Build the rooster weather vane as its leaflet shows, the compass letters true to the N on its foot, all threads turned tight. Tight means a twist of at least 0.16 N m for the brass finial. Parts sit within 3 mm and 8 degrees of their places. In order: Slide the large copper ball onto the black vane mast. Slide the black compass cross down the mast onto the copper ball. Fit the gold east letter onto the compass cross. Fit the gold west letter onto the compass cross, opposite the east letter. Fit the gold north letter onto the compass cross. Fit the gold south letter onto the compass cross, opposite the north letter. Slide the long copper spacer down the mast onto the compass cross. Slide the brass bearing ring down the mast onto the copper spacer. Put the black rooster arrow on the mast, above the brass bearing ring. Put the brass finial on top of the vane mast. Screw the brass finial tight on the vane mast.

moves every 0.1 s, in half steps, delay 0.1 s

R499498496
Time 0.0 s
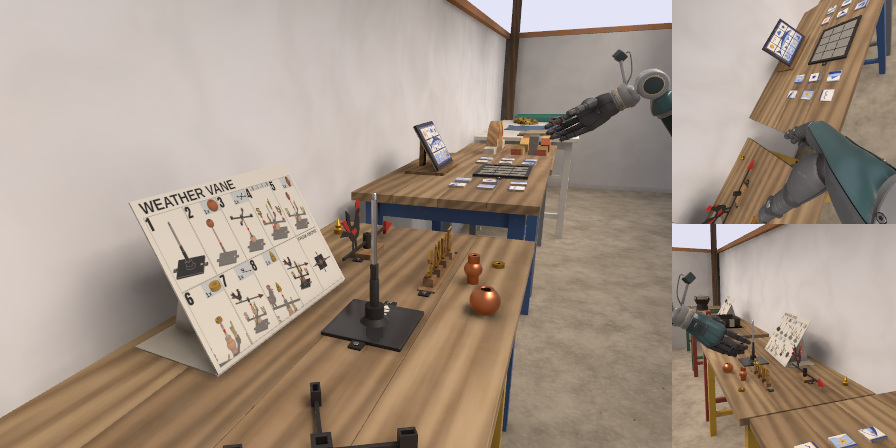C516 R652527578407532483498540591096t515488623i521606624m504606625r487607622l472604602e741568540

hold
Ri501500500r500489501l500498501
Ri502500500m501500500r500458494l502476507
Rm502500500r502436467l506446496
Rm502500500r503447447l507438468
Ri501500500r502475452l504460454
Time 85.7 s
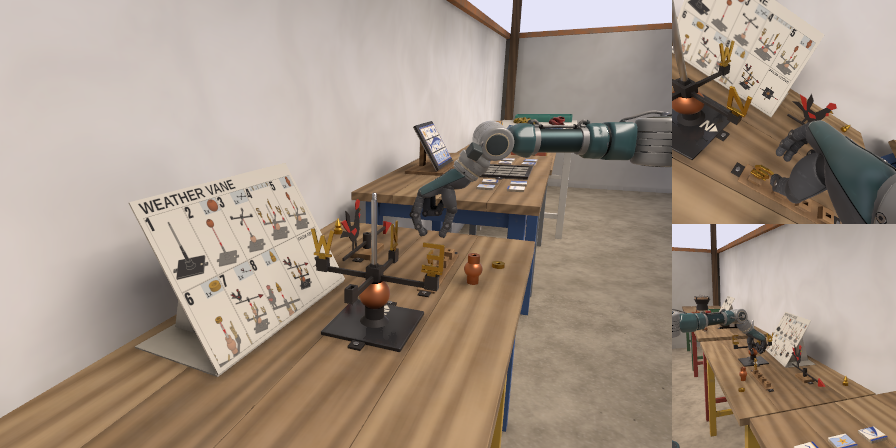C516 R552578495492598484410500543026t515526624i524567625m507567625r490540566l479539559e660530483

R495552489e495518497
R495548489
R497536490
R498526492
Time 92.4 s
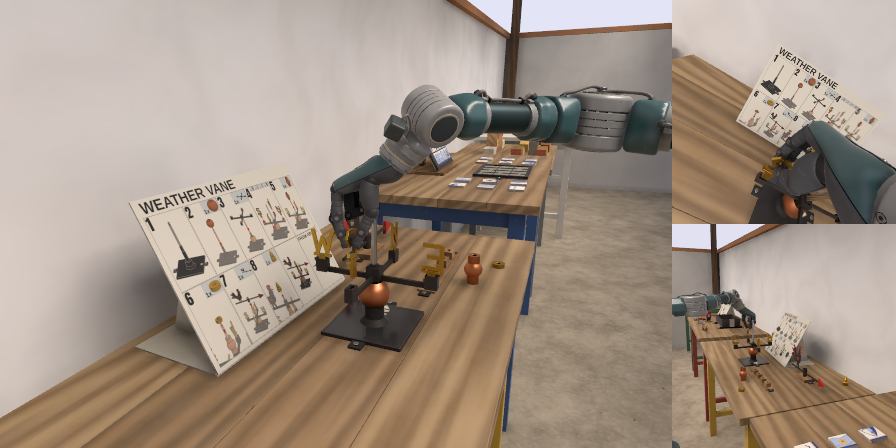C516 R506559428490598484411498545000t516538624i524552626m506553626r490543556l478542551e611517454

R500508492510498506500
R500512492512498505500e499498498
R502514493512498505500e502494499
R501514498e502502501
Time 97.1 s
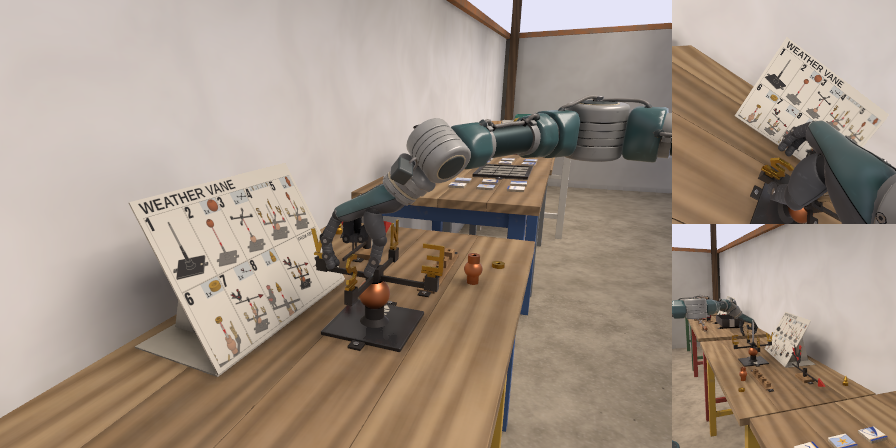C516 R506570427486599492411491544046t515516624i523578625m507577625r490540563l479539558e611521454

R502498499r500500502
R502494499r500500502
R504484499
R506474498
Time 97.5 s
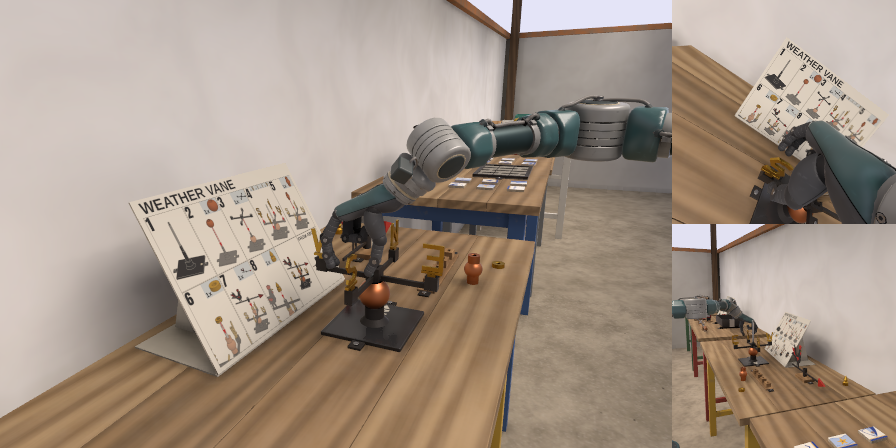C516 R506569427486599492411491544047t515516624i523578625m507577625r490540565l479539560e611521454

R507460502
R509450504e507472504
R515454502500504500500e510468506
R525464500498508501500
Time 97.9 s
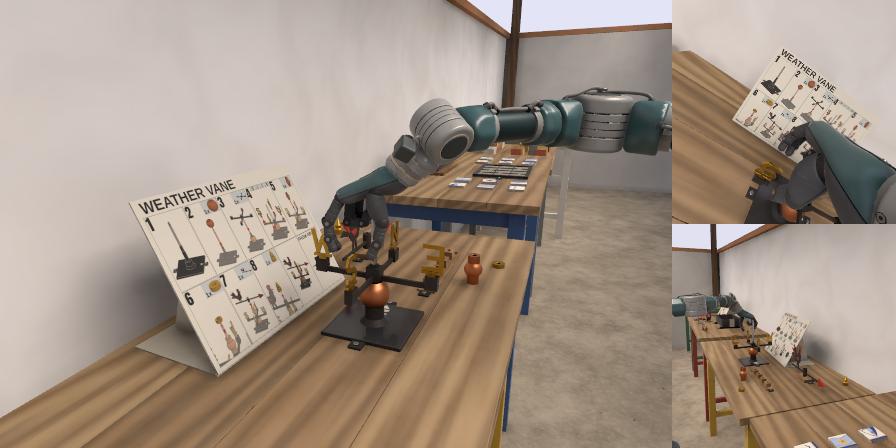C516 R507561428486599492411490544047t515516624i523578625m507577625r490540566l479539560e612516455

R545466505495514503500
R566466515491520505500
R581470526489526505500
R586480535487532506500
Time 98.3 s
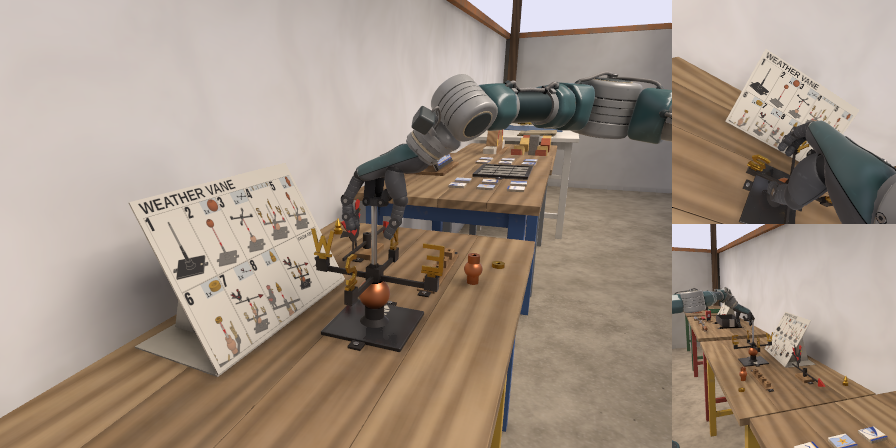C516 R516553429483598490416490553047t515516624i523578625m507577625r490540566l479539560e618512461

R582492542488534507500e562498547
R575504546488534507500e561500542
R565514549488534509500
R557520551490534509500
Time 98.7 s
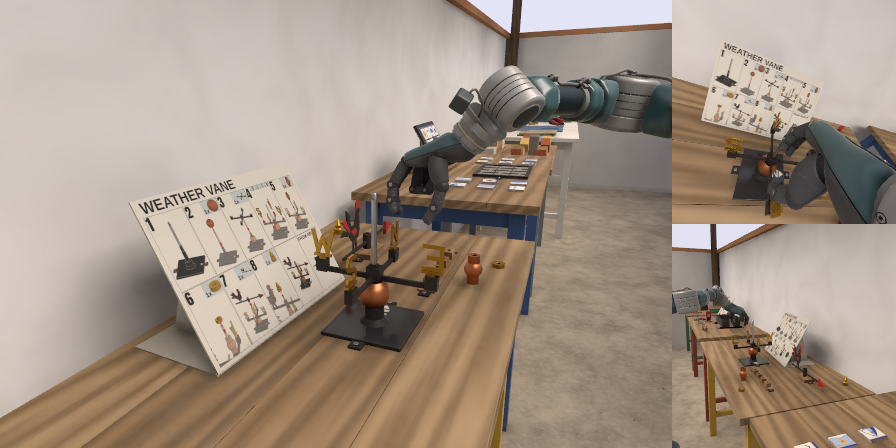C516 R533551438474596487432492573047t515516624i523578625m507577625r490540566l479539560e632511471

R549526553490534509500
R545528552490534511500
R543532551490534511500e543528522
R540534549493534512500e540526518
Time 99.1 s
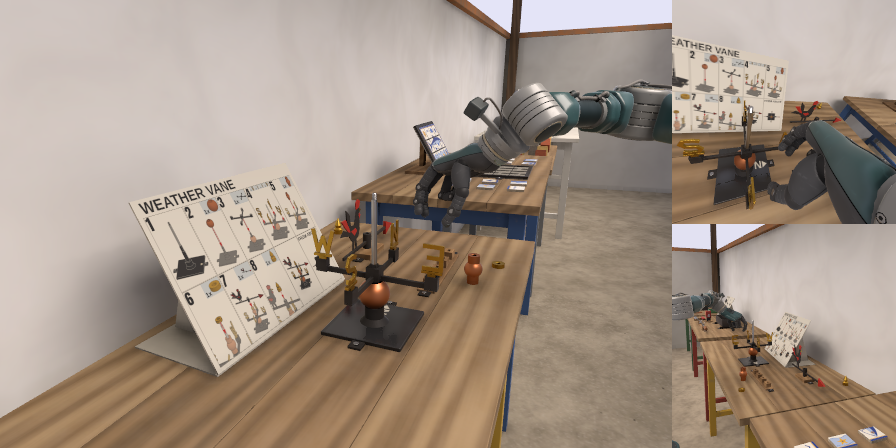C516 R544556450464592487453494588047t515516624i523578625m507577625r490540566l479539560e643516478

R538536548493534512500e540528516
R538536548495534514500e537528513
R540536547495534514500
R540536547495534514500
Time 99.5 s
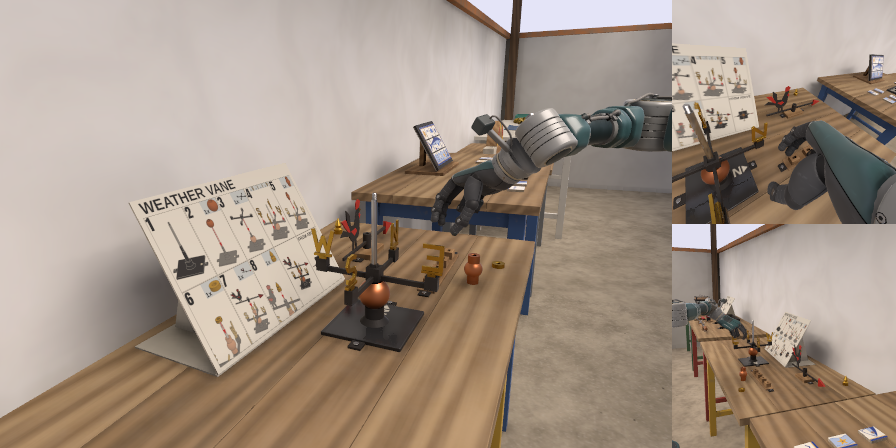C516 R552564462453588493478496598047t515516624i523578625m507577625r490540566l479539560e652522481

R542540547497534513500
R546540548498534515500
R552540546498532515500e545530507
R556542545500532515500e545528505
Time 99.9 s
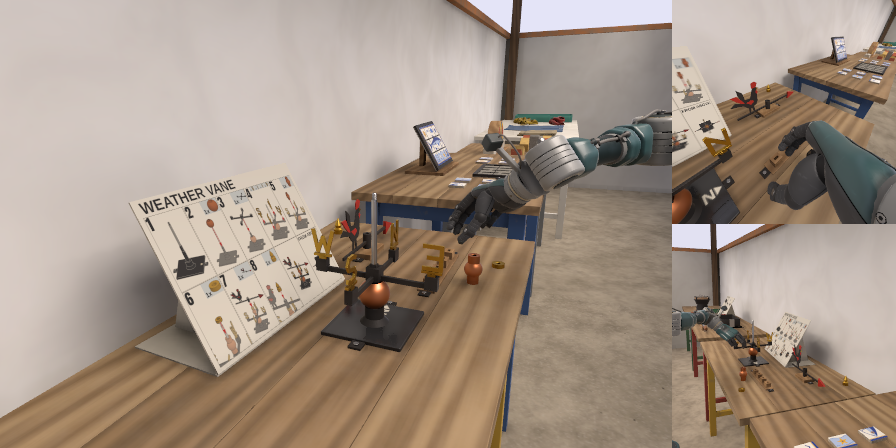C516 R561572474443582505505498600047t515516624i523578625m507577625r490540566l479539560e660530483

R564542545502534514500e549530504
R570542545502534514500e554532502
R571536541502530514500e554522500
R568532531503524512500
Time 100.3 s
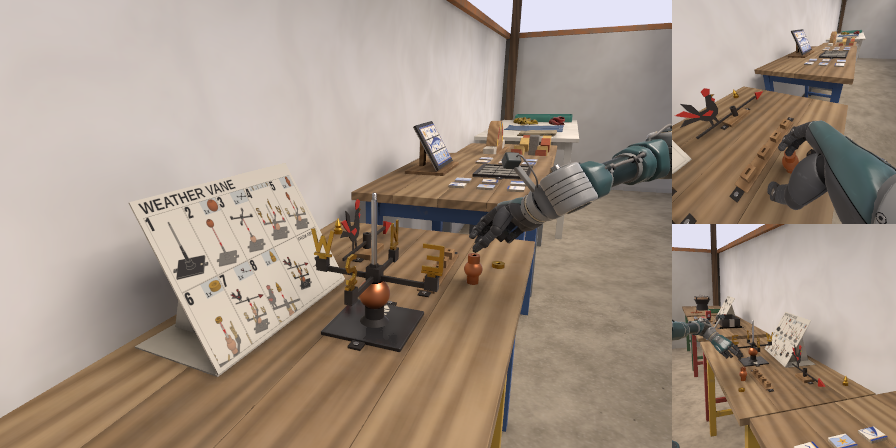C516 R575581485438576520530499596047t515516624i523578625m507577625r490540566l479539560e671536484

R556522522502518506500
R537512513501512504500
R518506506
hold
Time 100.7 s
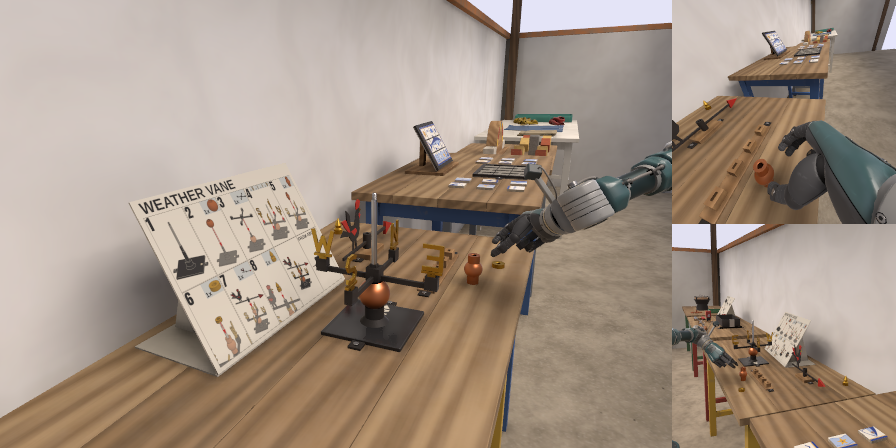C516 R588587491437572530543500590047t515516624i523578625m507577625r490540566l479539560e680539484

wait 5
R499498496
hold
hold
R499498498
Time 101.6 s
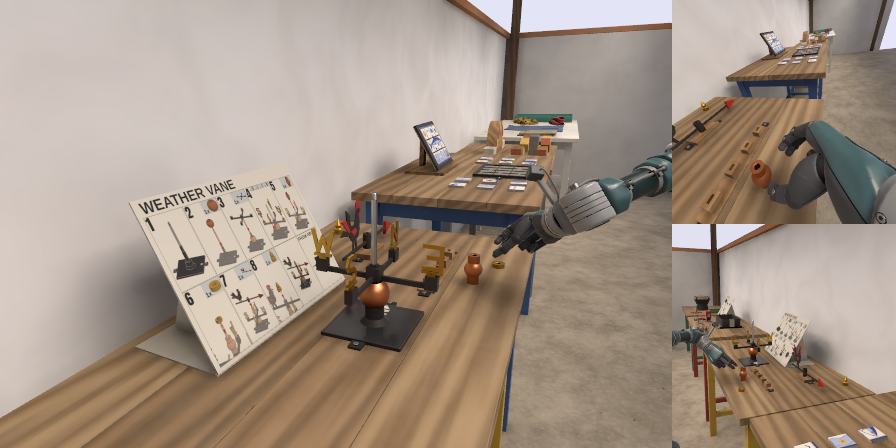C516 R588587491437572530543500590047t515516624i523578625m507577625r490540566l479539560e681540484

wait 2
R494508500t500494500i500506500m499506500
R486518502499500498500t500493500i500507500m499507500e489518497
R475530507498500499500e484532494
R468536511498500499500m500503500e480534493
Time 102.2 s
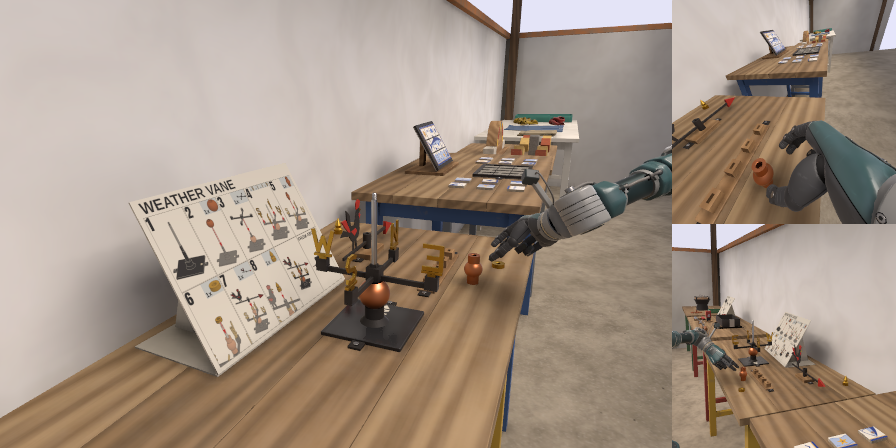C516 R586590492438572530543500590057t515511624i523583625m506583625r490540566l479539560e679541484

R468536513e480532493
R472530510e481534491
R477526506
R481518505
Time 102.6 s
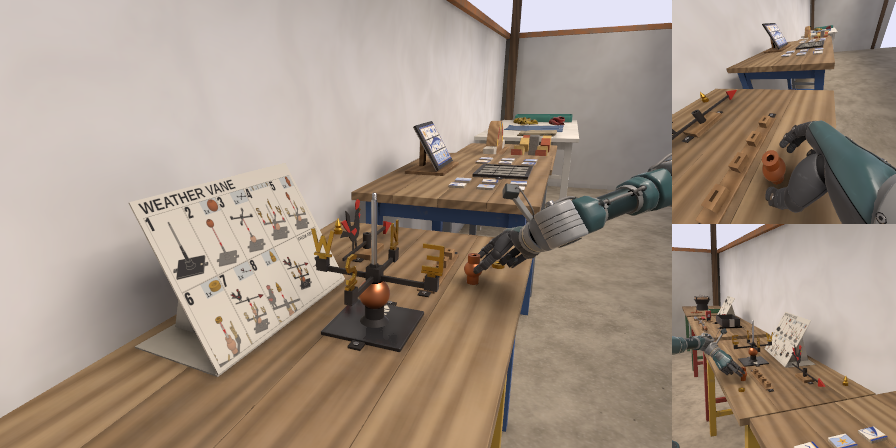C516 R580597495438573529543501590060t515509624i523585625m506584625r490540566l479539560e675549482

R486514504
R490512503e497516495
R494506502e501514496
hold
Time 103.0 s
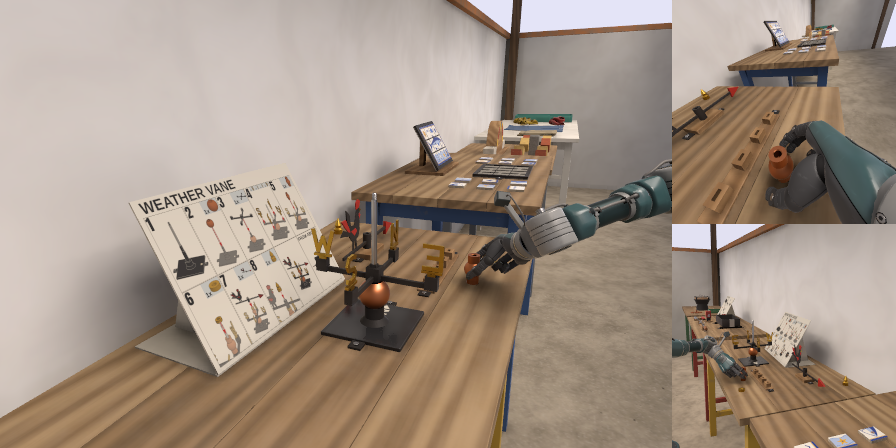C516 R577601496438573529543501590060t515509624i523585625m506584625r490540566l479539560e672552481

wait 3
Rt500507500i500494500m500494500
Rt500513500i500489500m500489500
Rt500513500i500488500m500488500
Rt500511500i500488500m500488500
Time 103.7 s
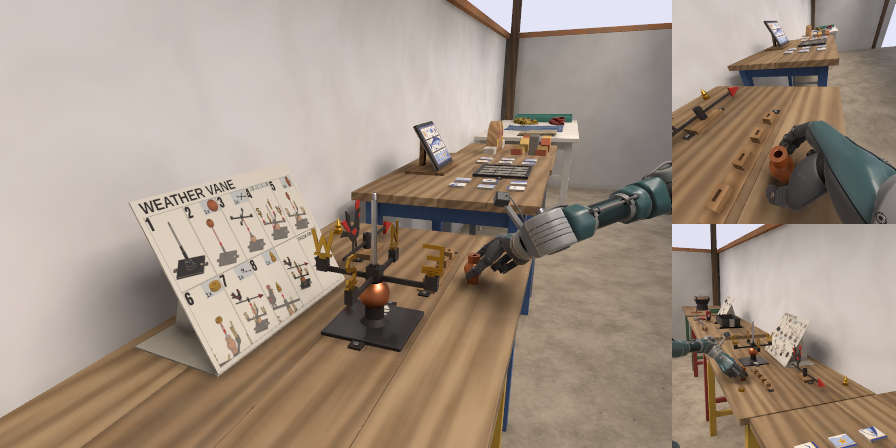C516 R577601496438573529543501590050t515514624i523580625m506580625r490540566l479539560e672553480

Rt500509500i500489500m500490500
Rt500497500i500498500m500500499
Rt501506498i500499499m500498498r500500499l500500499
Rt501516496i499496498m500495497r500500497l501500497
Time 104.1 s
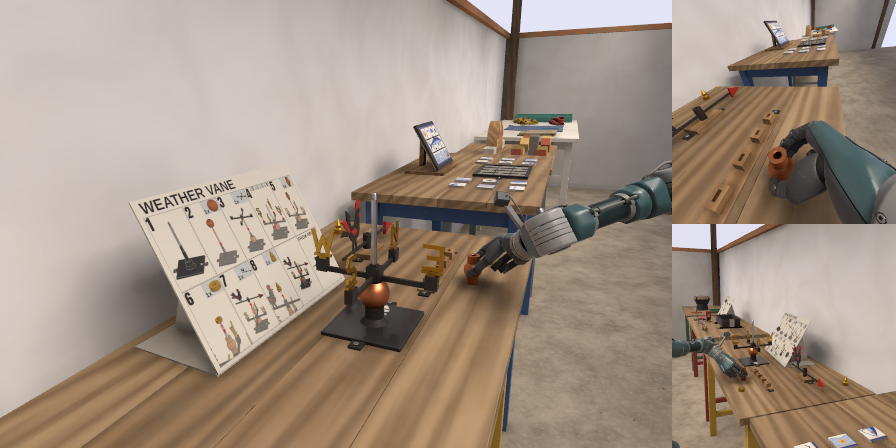C516 R577601496438573529543501590034t515520625i524570626m506570626r490540566l479539560e672553481

Rt502522495i499492498m500491498
Ri499491498m500491497r500500497
R501492496t501520495i499489498m500489497r500500497l501500497
R501480496t501519495
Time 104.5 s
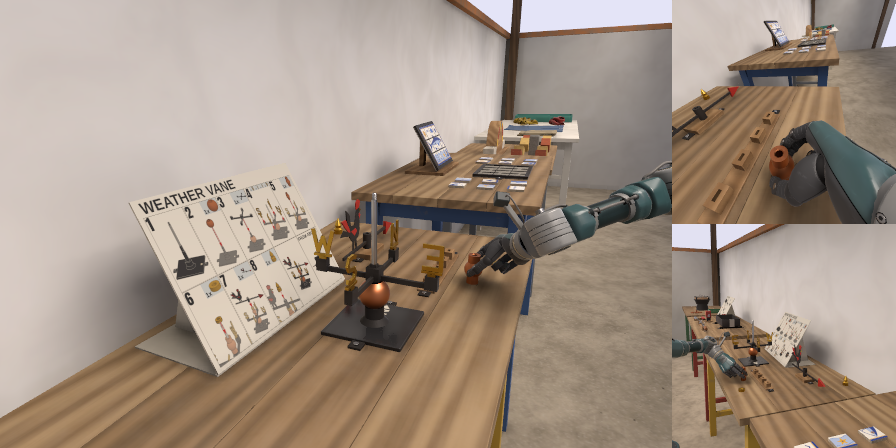C516 R577601496438573529543501590032t515524624i524571625m506571625r490540563l479539557e672553481

R499468496r500500497
R497464495500498500500r500500497l500500498
R489458489500496500500
R478452479500494500500
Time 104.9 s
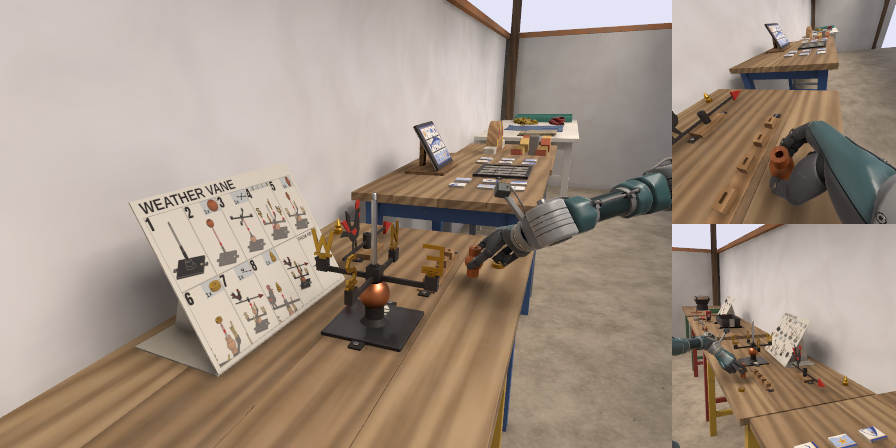C516 R576595496438573529543501590032t515523624i524570625m506571625r490540560l479539554e672551481

R466442468500490500500r500501498l500501498e474476505
R456430460500486500500e466468505
R453424455502484499500e462468504
R450424453502482499500r499501499l500501499e459470501
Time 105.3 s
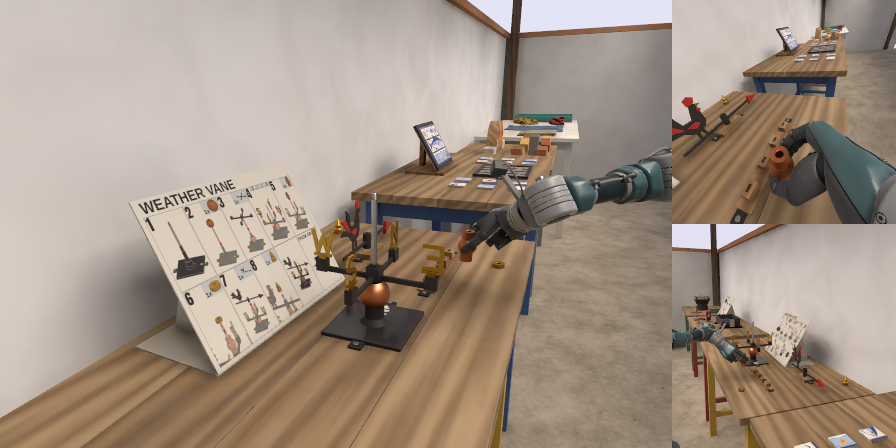C516 R569583490436573524536501593032t515523624i524570625m506570625r491540557l479540552e667546482

R448426452500480500500e461470500
R448426452500480500500e460468498
R448426452500478500500r500502499l500501500e460466496
R448426454500478500500e459462494
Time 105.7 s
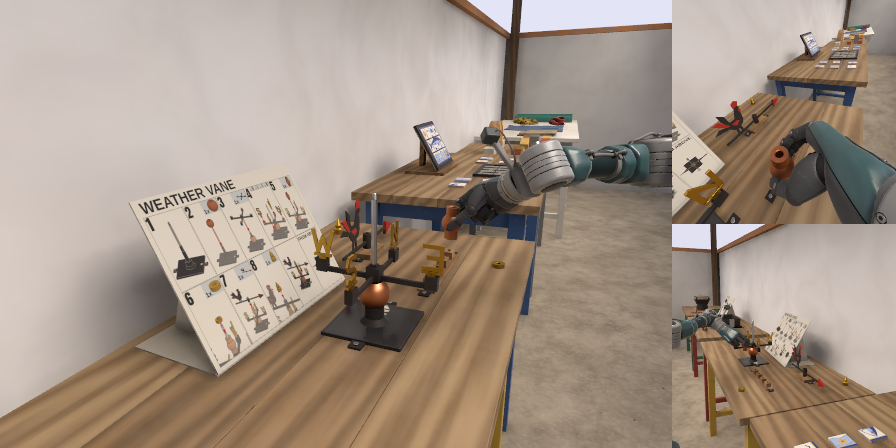C516 R558567480433573515522501597032t515523624i524570625m506570625r490541556l478541551e658539482

R448428452500480500500
R445428450501480502500
R443430451501480502500
R443430451500482500500e450460482
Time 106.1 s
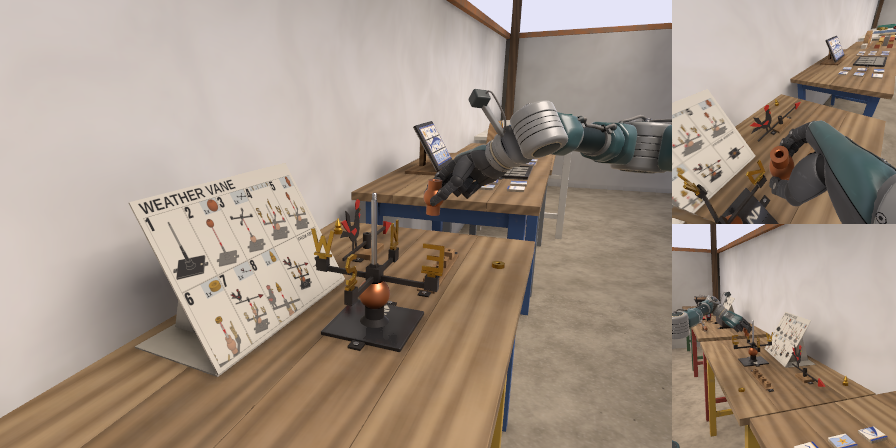C516 R546551469431573504507502600032t515523624i524570625m506570625r490543556l478542551e648532480

R445436450500484500500
R451444455502488499500
R460458465502492499500
R472472472500494500500
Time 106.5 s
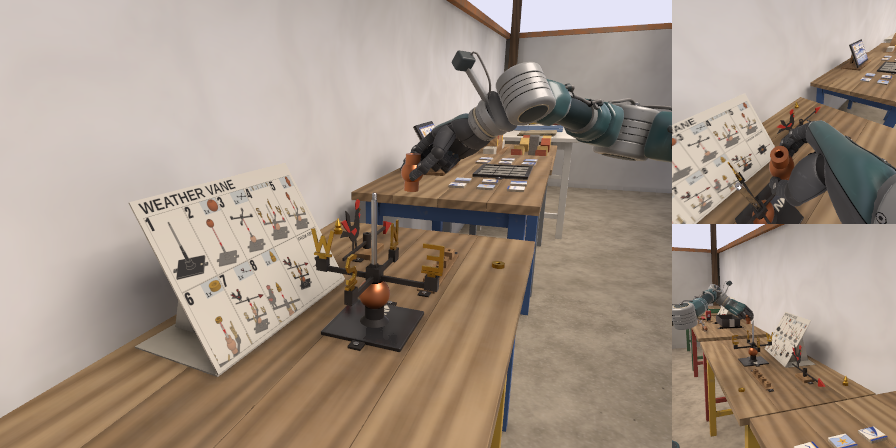C516 R534538460431573495495501600032t515523624i524570625m506570625r490543556l478542551e637524475

R483482484501496502500
hold
R499498496
hold
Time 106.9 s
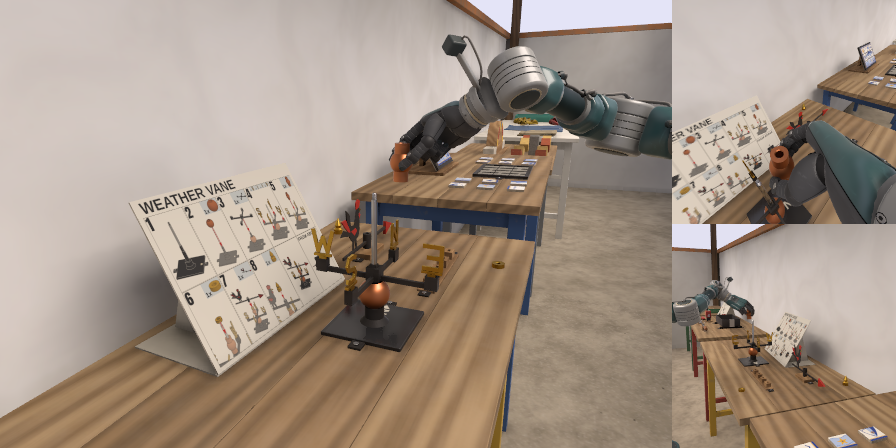C516 R529534456431572493492501600032t515523624i524570625m506570625r490543556l478542551e633522473

hold
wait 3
R488498493499500498500
R474498486
R466498480499500496500
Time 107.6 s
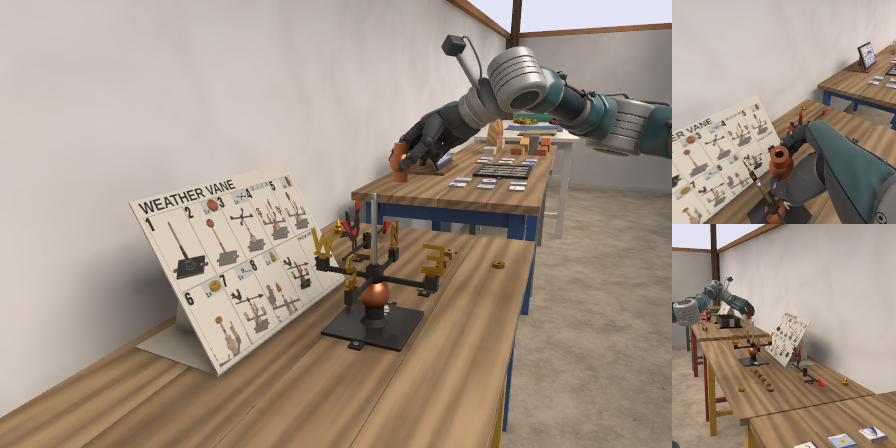C516 R528534456432573493492502600032t515523624i524570625m506570625r490543556l478542551e632522472

R464500481499500496500
R464500483499500496500
R467504484499500496500
R476510486
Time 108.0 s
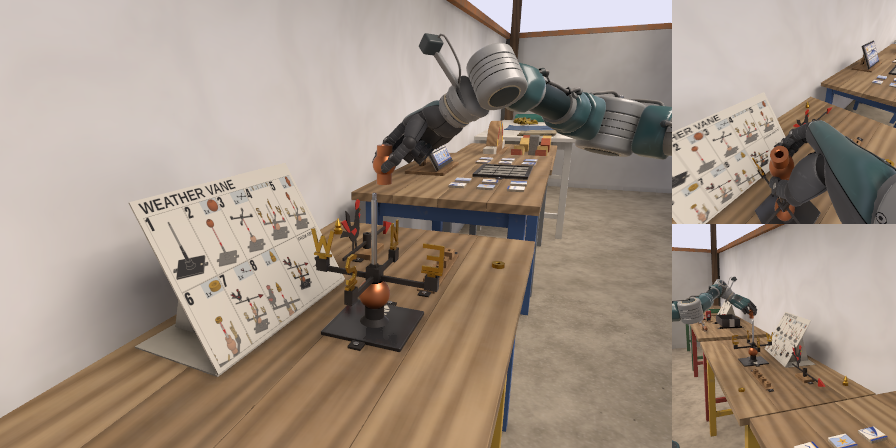C516 R521534452434575492492503600032t515523624i524570625m506570625r490543556l478542551e624521467

R487514489
R497516495
R501514498e500500500
R501514498e500500500
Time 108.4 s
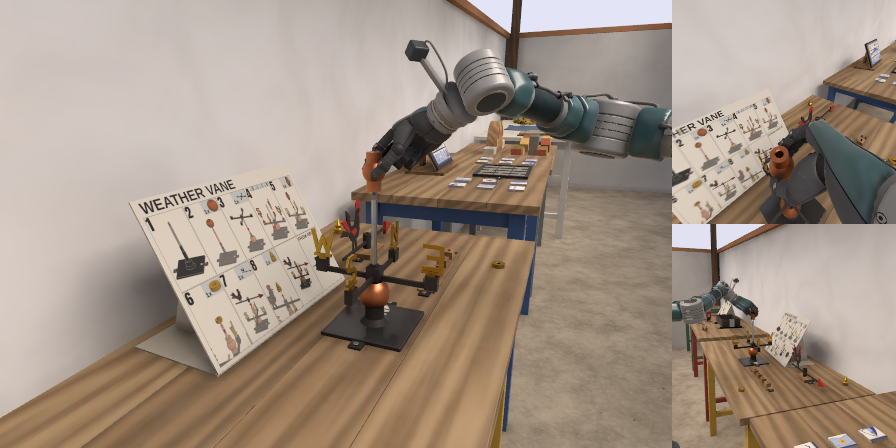C516 R517537451435575492492503600032t515523624i524570625m506570625r490543556l478542551e621522465

R501516498
R501524496
R501536498
R501554496
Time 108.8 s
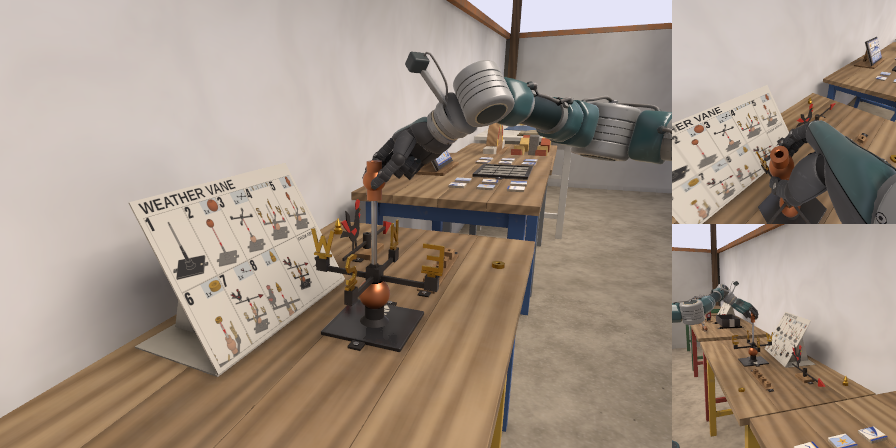C516 R517541451434575492492503600032t515523624i524570625m506571625r490543556l478542551e622523465

R501568496
R501574496e502536501
R501572496
R501566496
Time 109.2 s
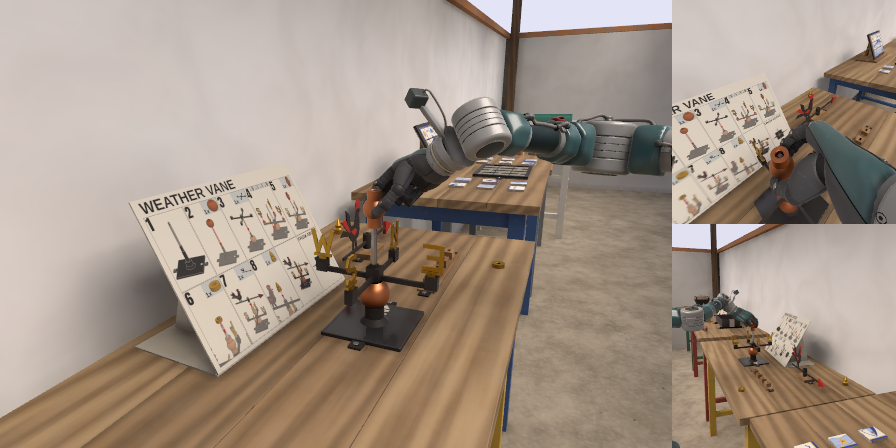C516 R517555451435575492492503600032t515523624i524570625m506571625r490543556l478542551e623531466

R501560496
R500542494
R500526494
R500514494
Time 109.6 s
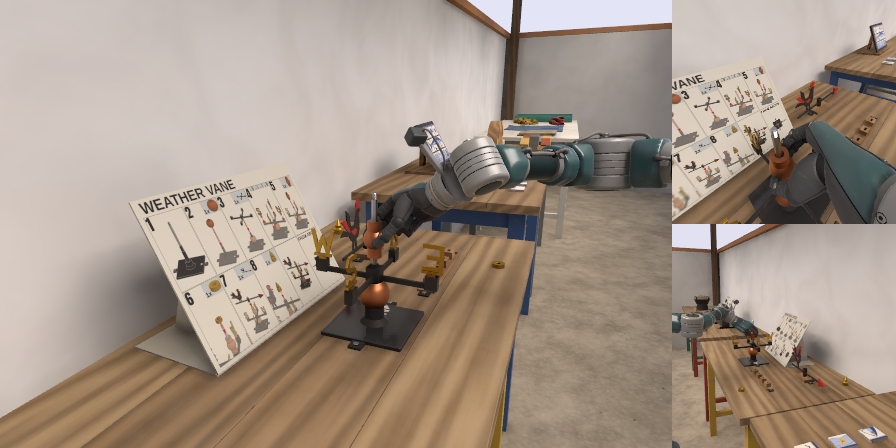C516 R517568450435575493492503600032t515523624i524570625m506571625r490543556l478542551e624538466

R501510496
hold
hold
hold
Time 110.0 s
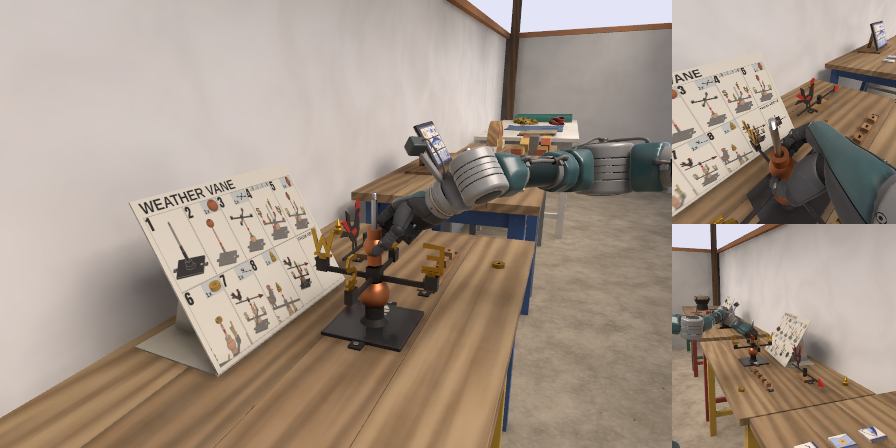C516 R517570450435575493492503600032t515523624i524570625m507571625r490543556l478542551e624540466

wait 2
Rt501510498i499495499m500495499
R505494495t500501500i500499500m500499500
R509488495t500499500i500501500m500501500
R516480498t500498500i500501500m500501500e508486508
R527468499t500498500i500501500m500502500e514476515
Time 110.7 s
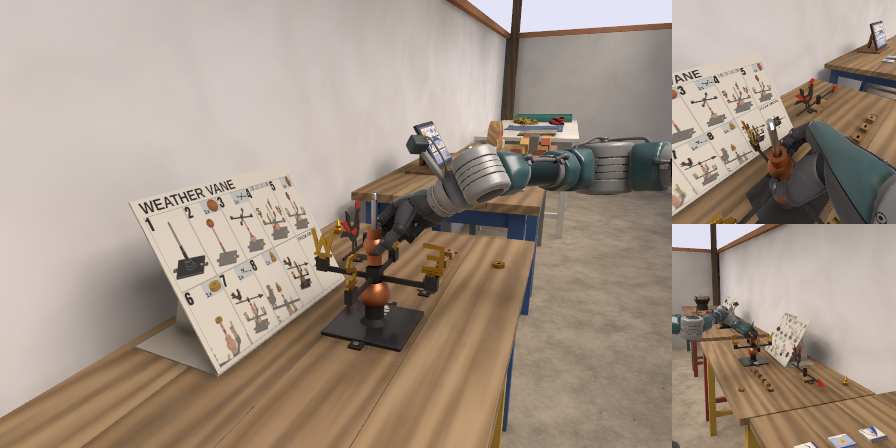C516 R519569450435575492492503600035t515522624i525573626m507573626r490543556l478542551e624539466

R533462499t500497500i500502500m500502500e519480518
R527468501t500492500i500508499m500508499r500499504l501498502
R519476503t500491500i499510499m500509499l501498503
R510486499m500507500r500498507l501498506
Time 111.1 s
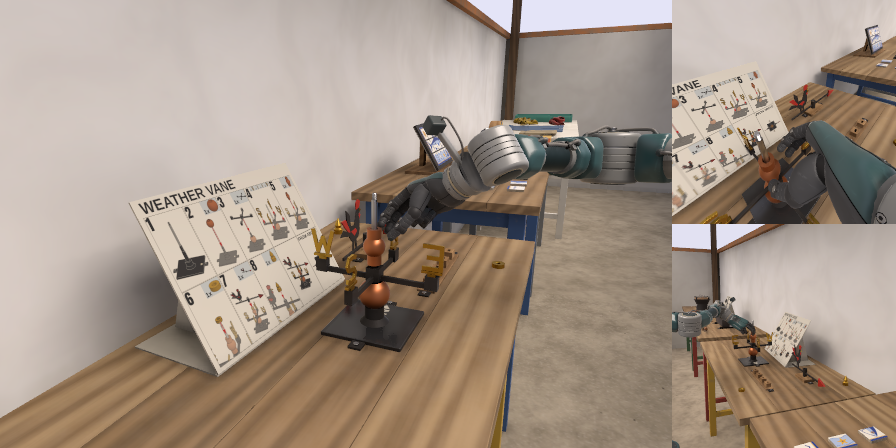C516 R525562451435575492492503600045t515517624i525577625m507577625r490542558l479541552e628536469

Rt500496500i499504500
Rr500500504l500499503
Rr500500502l500500502
Rr500500502
Rt500497501i499503501m499495498
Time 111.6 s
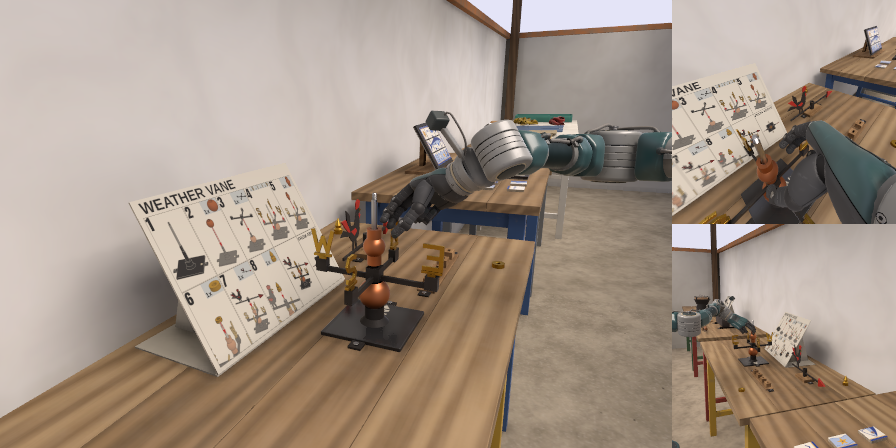C516 R525561451435575492492503600056t515512624i523583625m507582625r490541564l479539558e629535470

Rt500490501i497511501m498481489
R501500498t500482500i494517500m499468472l500500501
Rt500480499i494516499m500467460r500499501
Rt500485498i495512498m503480461
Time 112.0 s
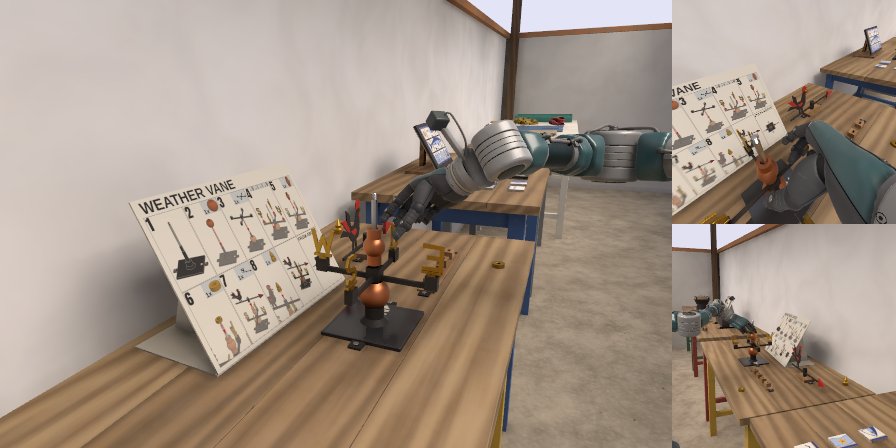C516 R525561451435575492492503600062t515499625i519597626m503556607r490541565l479539559e629535470

Ri497506498m502493478
Rm500499490
Rm500500496
R502498499t500503501i499498501
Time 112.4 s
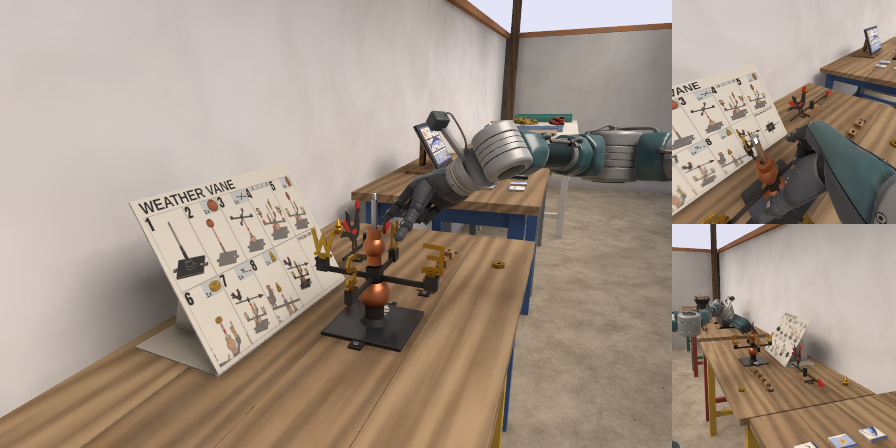C516 R525561451435575492492503600070t515488623i515603625m506544576r490540566l478539559e629535470

R512498507499502498500t500509502i500493501m500500499
R526498518499504498500t500511501i500488500
R544500532501508498500t500512501i500488497
R560502546501512498500t500509498i500490492e549498528
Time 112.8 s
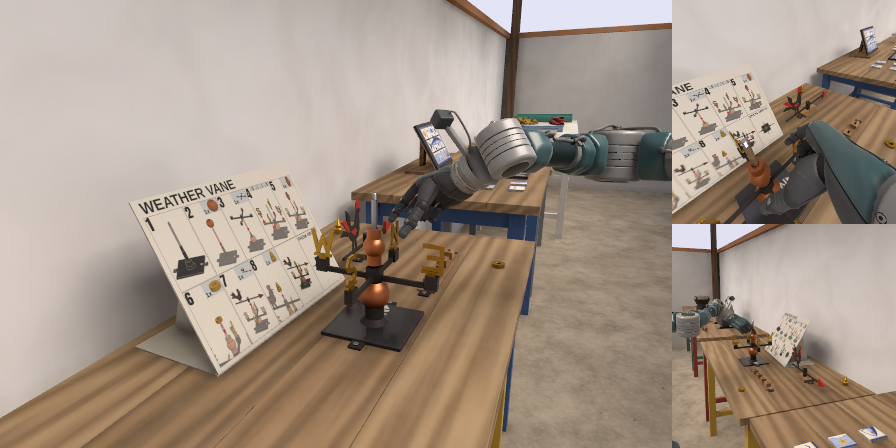C516 R529561454435576494494503600056t515497625i515593626m506544574r490540566l478539559e631535472

R573504555501516498500t500509492i500489484e560498532
R581506561501518496500t500511485i501491485e566502530
R583512563500520494500t501511484i500497492e567502527
R581516563500522494500t500505491i500498497e566504524
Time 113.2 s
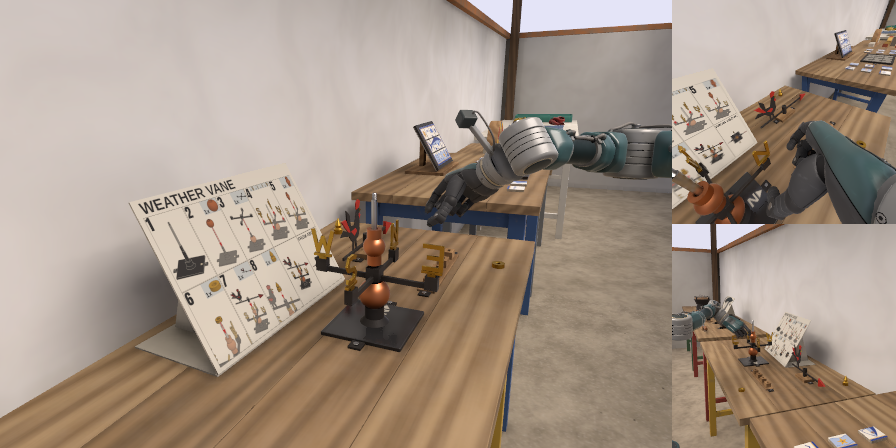C516 R546562467437578502507503600035t515511615i516579609m506544574r490540566l478539559e644535478

R581518561500524494500t499502498e565508520
R581522561500524494500t500504500i501494498m500500498r500501499l500500499e564508516
R579530562500524494500t500502499i500499500m500500499r500501500l501500500e561506513
R576536560498524494500t501506497i501495498m500500498r500500498l501500499
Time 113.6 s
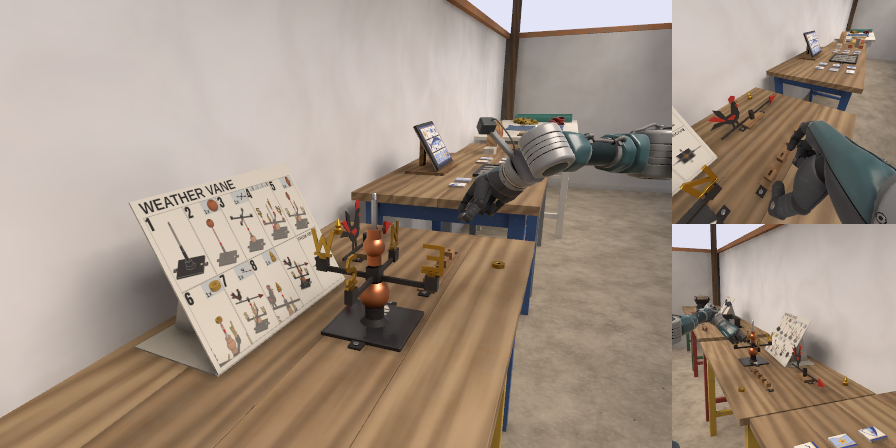C516 R564567482442580513524502597028t515516609i516576608m506544574r490540566l478539559e658536483

R574538559498524494500t501499498i500503500m500500501r500500501l500500501
R572542559498524494500t500498499
R572546559498522494500t500497500l500500501e554510500
R570548560498522494500e556508500
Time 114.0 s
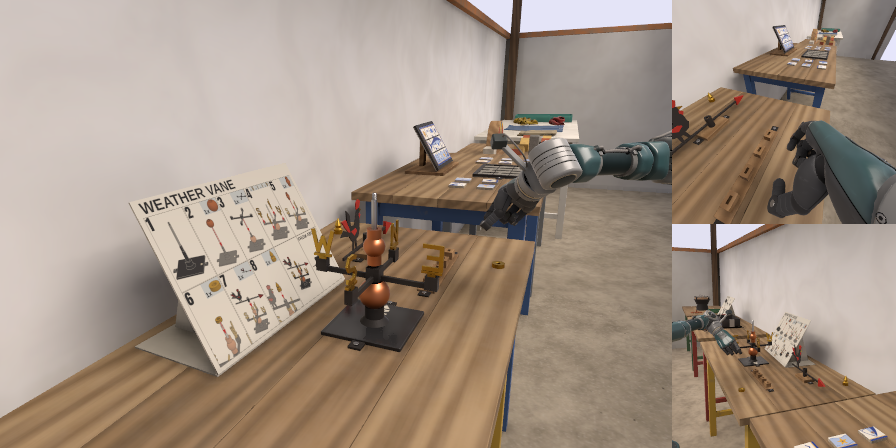C516 R581576496448583522541502591029t516517607i516577607m506544574r490540566l478539560e672539484

R569552558498520494500e551510497
R566556555498518494500e548512495
R560552548499516496500
R550548540499512498500
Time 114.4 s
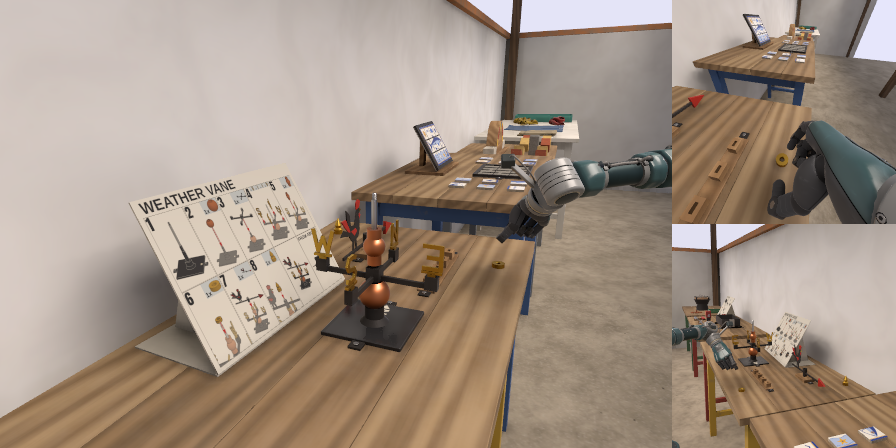C516 R596588509455585528554501584030t516516607i516578608m506544574r490540566l479539560e683541484

R537538529499508498500
R526526520499506498500
R513512509
hold
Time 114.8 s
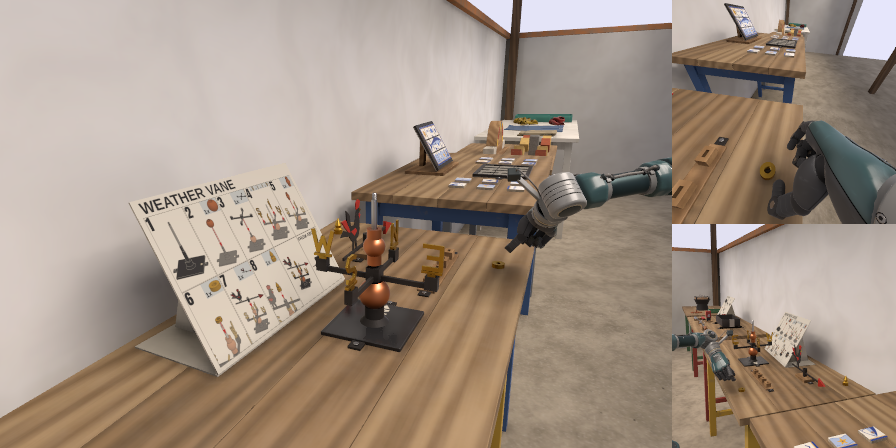C516 R604596515458586530558500581030t516516607i516578608m506544574r490540566l479539560e689544482

hold
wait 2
R496512501
R491526506
R482540511499500498500
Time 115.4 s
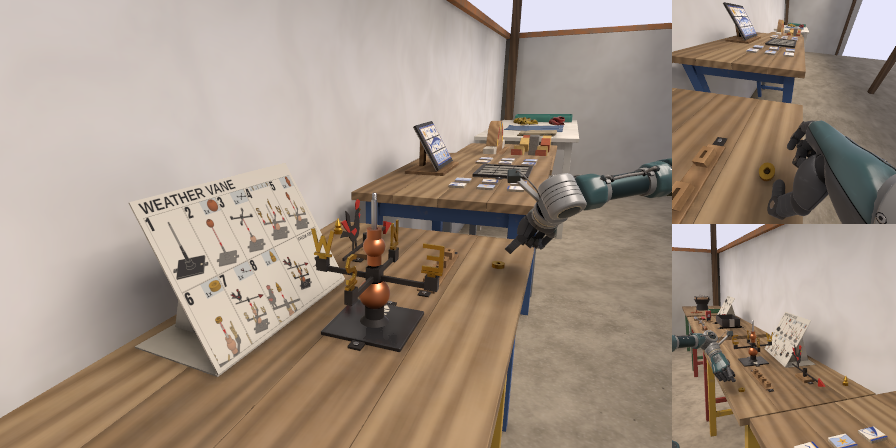C516 R604597516458586530558500581030t516516607i516578608m506544574r490540566l479539560e689544482

R477546514e469516500
R478542512e471514500
R484530509e481512499
R489522505
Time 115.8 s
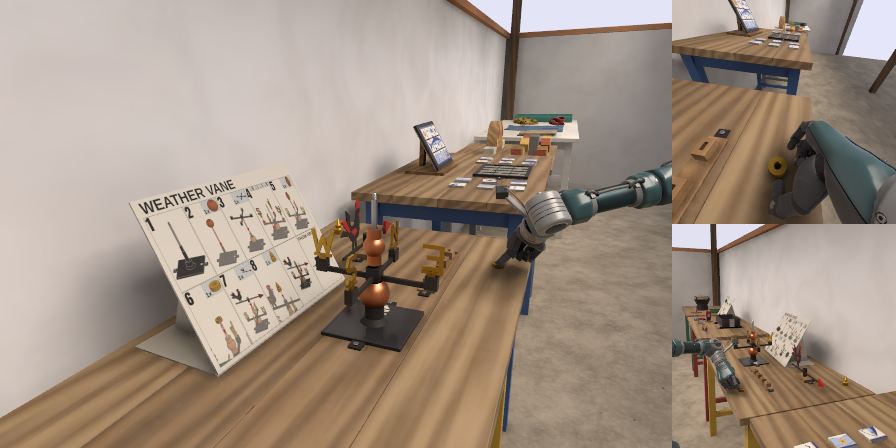C516 R599606519459586529559500581030t516516607i516578608m506544574r490540566l479539560e684548482

R491516505
hold
hold
R499502498
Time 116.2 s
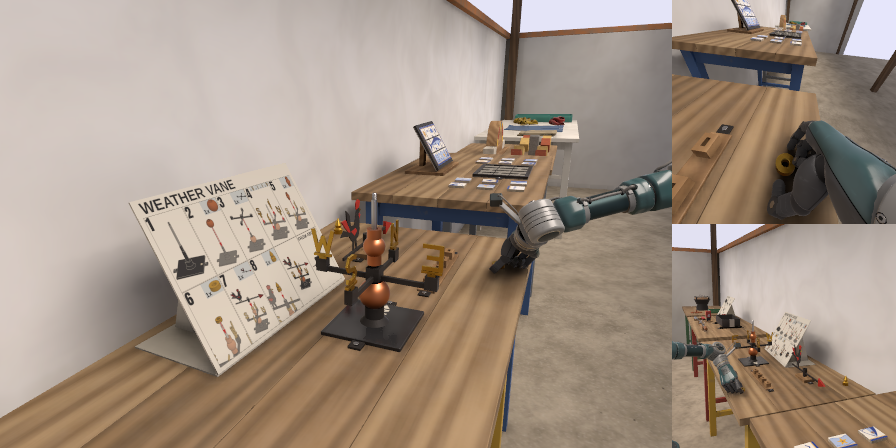C516 R598610520459586529559500581030t516516607i516578608m506544574r490540566l479539560e682549482

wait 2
Rt500506499i500494500
Rt501511499i501489500
Rt501512499i501488500
Rt501509500i502488500
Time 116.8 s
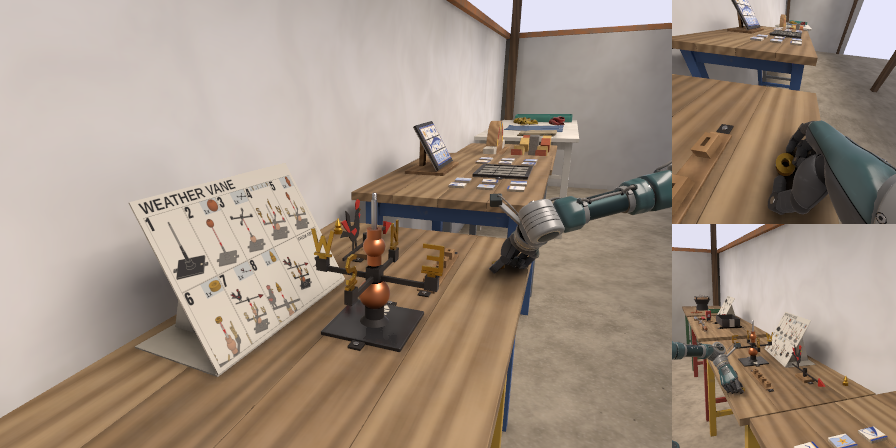C516 R598610520459586529559500581019t517523606i517571608m506544574r490540566l479539560e682550482

Ri500498500
Rt499495500i500499499r500500499
Rt499498498i501496497m500500497r500500497l500500497
Rt499501498i502493496
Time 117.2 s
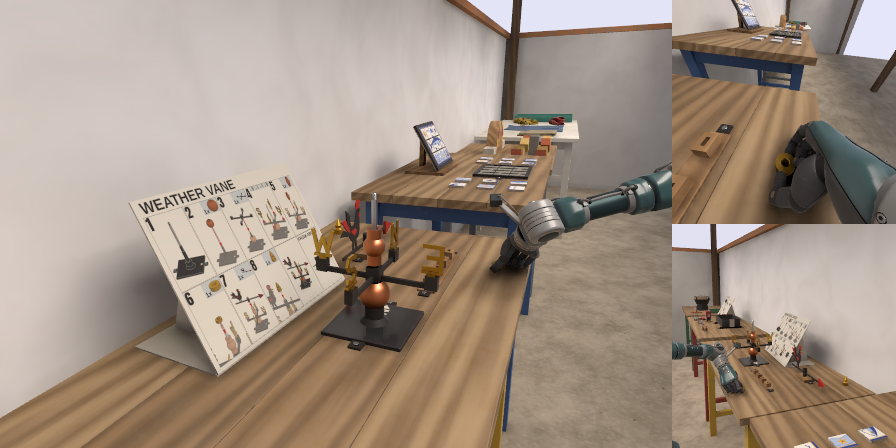C516 R598610520459586529559500581016t518525606i517567608m506544574r490540566l479539560e682550482

R499490496i501494498m500500497r500500497l501500497
R501476498t500507499i501493499m500500497r500500497l501501498
R499466496t500507498m500500497l501501498
R496466493i501491497m500500497r500500497l500500498
